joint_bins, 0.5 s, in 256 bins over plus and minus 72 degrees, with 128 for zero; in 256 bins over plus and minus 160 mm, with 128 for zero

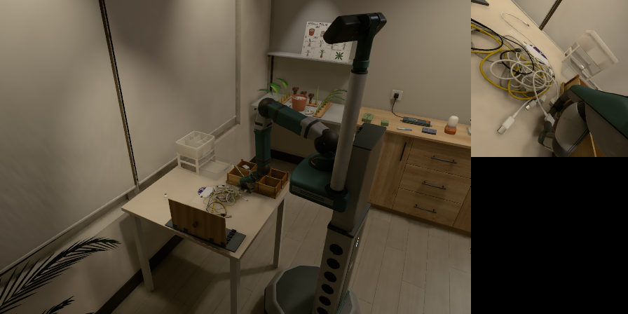R joints 8 72 113 -42 -4, 513 -52 6, 0 -4 -100, 100 -9 0, 3, tips 17 33 106, 18 59 107, 6 45 63. Torso joints 756. Base. Camera -329 1239 1151, 50 -70 -51, -82 -58 0

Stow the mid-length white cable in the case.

128 117 136 131 128 0 128 128 128 128 128 128 128 128 128 128 128 128 128
